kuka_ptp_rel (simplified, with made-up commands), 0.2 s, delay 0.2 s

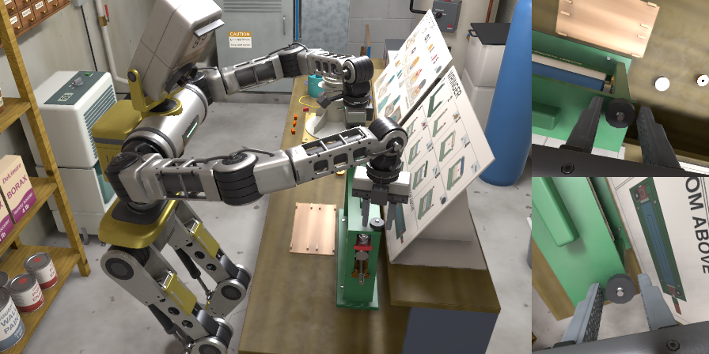R joints 107 20 -99 48 104 -99 122, 585 -189 253, 0 0 -100, 100 -7 0, 38. L joints 102 26 -84 76 -82 104 -121, 509 126 252, 0 0 -100, -13 99 0, 38. Torso joints 358. Base. Camera 551 -1046 949, -19 80 -57, 98 21 -3

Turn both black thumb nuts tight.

R: PTP_REL {A1 -0.29, A2 -0.28, A3 0.87, A4 -0.55, A5 -0.69, A6 -0.47, A7 -24.37}
L: PTP_REL {A1 1.15, A2 0.09, A3 -1.74, A4 0.02, A5 1.36, A6 -0.96, A7 23.76}
SET_torso({t1 -0.9})
